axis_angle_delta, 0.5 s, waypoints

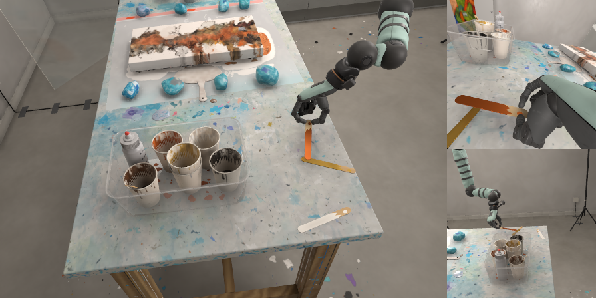R 444 120 922, 26 29 -92, 63 -78 -6, 5, tips 16 31 108, 22 58 110, 5 45 64, -12 43 57, -28 40 52. Base. Camera 1006 612 1637, -32 -58 -75, -84 54 -6

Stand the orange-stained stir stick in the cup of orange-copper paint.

position: 0.0 0.1 0.0; rotation: 0.87 0.13 0.47 0.2; gripper: 0.0; thumb: 0.1 0.4 -0.2; index: 0.0 -0.4 -0.2; middle: 0.0 0.0 0.0; ring: 0.0 0.0 0.0; little: 0.0 -0.1 0.0
base: 6.3 -8.6 12.8
